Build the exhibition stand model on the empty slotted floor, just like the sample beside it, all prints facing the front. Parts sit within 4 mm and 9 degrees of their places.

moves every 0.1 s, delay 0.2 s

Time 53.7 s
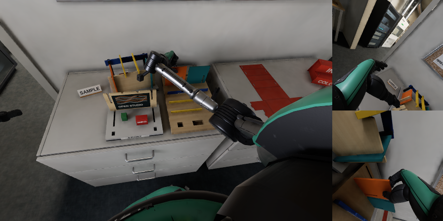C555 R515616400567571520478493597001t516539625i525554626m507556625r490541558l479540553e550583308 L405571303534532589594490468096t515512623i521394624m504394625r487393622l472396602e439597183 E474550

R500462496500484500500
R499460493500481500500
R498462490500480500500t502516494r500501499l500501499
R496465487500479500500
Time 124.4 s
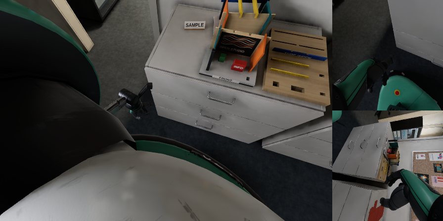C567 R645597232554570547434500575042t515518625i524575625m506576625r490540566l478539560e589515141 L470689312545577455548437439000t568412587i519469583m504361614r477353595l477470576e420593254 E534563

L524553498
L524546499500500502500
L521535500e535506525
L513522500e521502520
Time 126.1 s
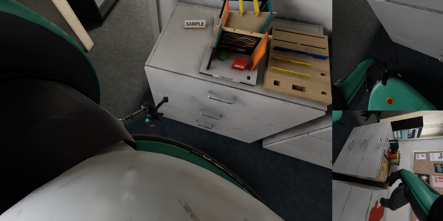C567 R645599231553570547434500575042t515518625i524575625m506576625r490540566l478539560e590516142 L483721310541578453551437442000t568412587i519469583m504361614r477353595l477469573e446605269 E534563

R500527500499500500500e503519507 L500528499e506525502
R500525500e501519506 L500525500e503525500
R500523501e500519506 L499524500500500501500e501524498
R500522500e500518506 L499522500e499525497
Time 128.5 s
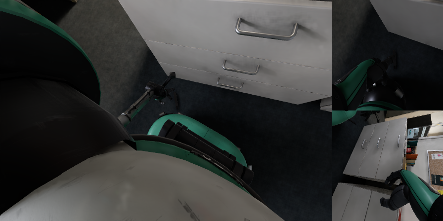C575 R628584214551572548432500573042t515518625i524575625m506576625r490540566l478539560e574490141 L463705286542577453554437444000t568412587i519469583m504361614r477353595l477469573e430594239 E534563

R500515500e492515513 L501515503e501523494
R500510500e492511512 L501510502501500499500e501518493
Re495506508 L502505502e503510495
R500500500501500499500 L501501502e503503498
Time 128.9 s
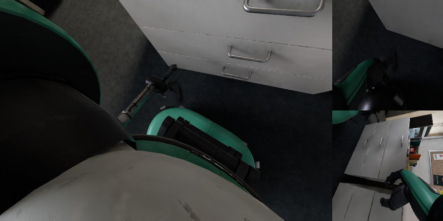C574 R623578207551571549431500572042t515518625i524575625m506576625r490540566l478539560e567483139 L457699277543578454554437445000t568412587i519469583m504361614r477353595l477469573e425589227 E534563

hold
hold
hold
R500501500
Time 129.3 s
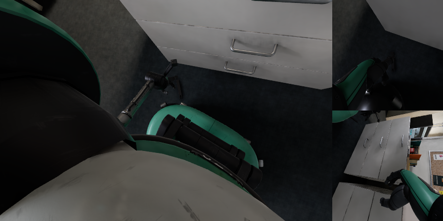C574 R620571212551570550430500571042t515518625i524575625m506576625r490540566l478539560e564476143 L454693281544578455554437445000t568412587i519469583m504361614r477353595l477469573e423583228 E534563

Lm500506504
Lm500508505
hold
hold
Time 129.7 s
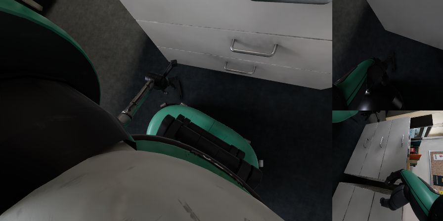C574 R620572212551570550430500571042t515518625i524575625m506576625r490540566l478539560e564477143 L454693281544577455554437445000t568412587i519469583m504364616r477353595l477469573e423583229 E534563

Lm500501500
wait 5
L506506499501498498500e498501504
L512512499503495495500e497502508
L517519499504492493500e496503513
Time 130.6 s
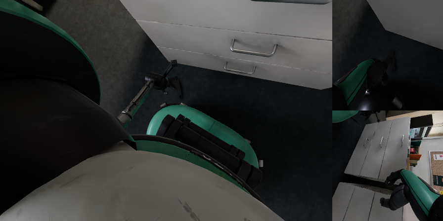C574 R620572212551570550430500571042t515518625i524575625m506576625r490540566l478539560e564477143 L454693281545577455555437445000t568412587i519469583m504369618r477353595l477469573e423583229 E534563

L520522500504491492500e498505517
L519525499504491492500e502507519
L517525499504492492500e505508520
L512525499503494494500e507508522
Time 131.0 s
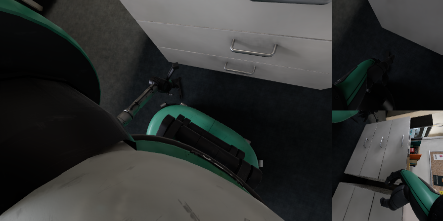C574 R620572212551570550430500571042t515518625i524575625m506576625r490540566l478539560e564477143 L462701281556575464554434447000t568412587i519469583m504369618r477353595l477469573e422585235 E534563

L508524500502496497500e508508525
L504522500501498499500e508507525
L501518500e509506521
L499511500e507504512
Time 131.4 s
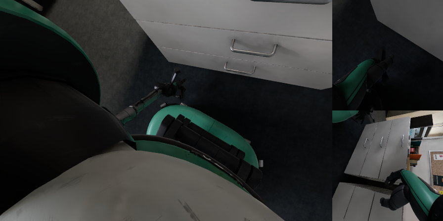C574 R620572212551570550430500571042t515518625i524575625m506576625r490540566l478539560e564477143 L466711281564572471553432449000t568412587i519469583m504369618r477353595l477469573e425588245 E534563

Le504501504
hold
hold
hold
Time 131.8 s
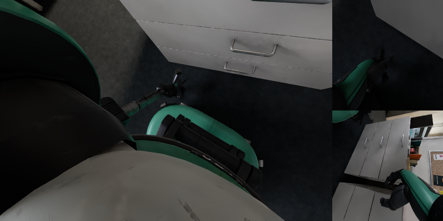C574 R620572212551570550430500571042t515518625i524575625m506576625r490540566l478539560e564477143 L466715281564572472553432449000t568412587i519469583m504369618r477353595l477469573e427589248 E534563

L500501500
L500503501
L500504502500499500500
L499505503
L499505503
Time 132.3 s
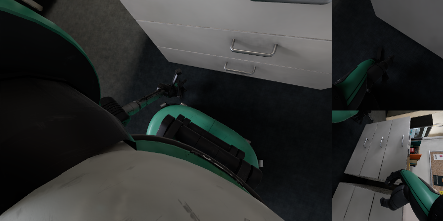C574 R620572212551570550430500571042t515518625i524575625m506576625r490540566l478539560e564477143 L466715281564572472553432449000t568412587i519469583m504369618r477353595l477469573e427589249 E534563

L499505503
L500505502500499500500
L500505502
L500505500
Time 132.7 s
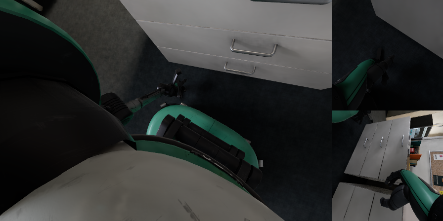C574 R620572212551570550430500571042t515518625i524575625m506576625r490540566l478539560e564477143 L466718283564572472554432450000t568412587i519469583m504369618r477353595l477469573e430590252 E534563

L500504501
L500504499
L500504500
L500504500
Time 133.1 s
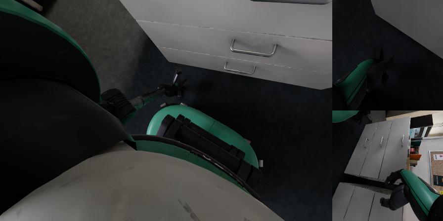C574 R620572212551570550430500571042t515518625i524575625m506576625r490540566l478539560e564477143 L466719283564572473554432450000t568412587i519469583m504369618r477353595l477469573e432591255 E534563

L499503500
L501499499m500496499
Lm499493497
Lm499491496
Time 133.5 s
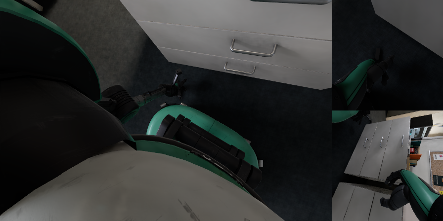C574 R620572212551570550430500571042t515518625i524575625m506576625r490540566l478539560e564477143 L465721284563573474555434449000t568412587i519469583m505373620r477353595l477469573e434591257 E534563

Lm498489494
Lm498487492
Lm498486490
Lm499485489r507506507
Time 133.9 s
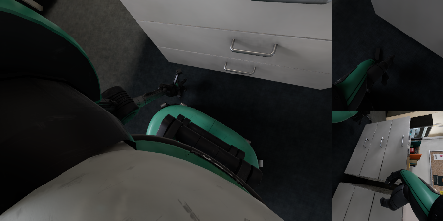C574 R620572212551570550430500571042t515518625i524575625m506576625r490540566l478539560e564477143 L466720283563573473555433450000t568412587i519469583m504371620r477353595l477469573e433591256 E534563

Lm499485489
L499499499m500486490r505504505
Lm499487491r506499500
Lm498488492
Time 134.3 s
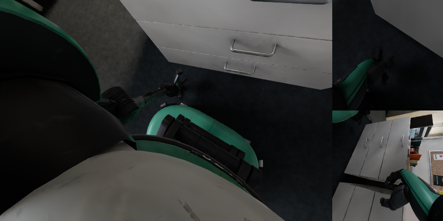C574 R620572212551570550430500571042t515518625i524575625m506576625r490540566l478539560e564477143 L466721283563573473555433450000t568412587i519469583m505369618r480357600l477469573e434591256 E534563

Lm497489493
Lm495491495
Lm494493496
Lm493494497r505501501
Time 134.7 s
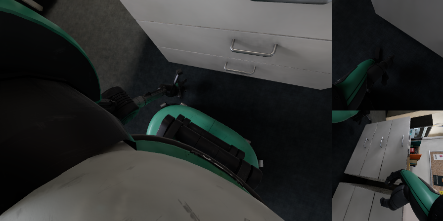C574 R620572212551570550430500571042t515518625i524575625m506576625r490540566l478539560e564477143 L466720283564572473555433450000t568412587i519469583m505368618r482355598l477469573e433591256 E534563

Lm492494497
Lm492494497
Lr504501501
Lm493492495r505501500
